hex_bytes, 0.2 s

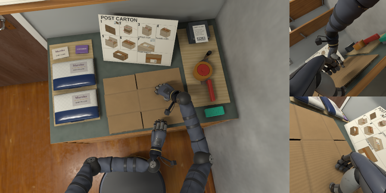R 107 1207 285, -1 100 2, -75 -2 66, 43, tips 15 17 124, 21 74 125, 4 76 125, -12 77 122, -28 79 109. L 108 1188 102, 15 74 66, -16 67 -72, 47, tips 15 -16 124, 21 -78 125, 4 -78 125, -12 -78 122, -28 -80 110. Base. Camera 2034, 0 97 23, 100 0 0

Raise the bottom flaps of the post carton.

8037F88127FD7F68018998008008008008008008008008008008008008008008007FD80B8037F480080582D800800800800800800800800800800800800800800800800800800
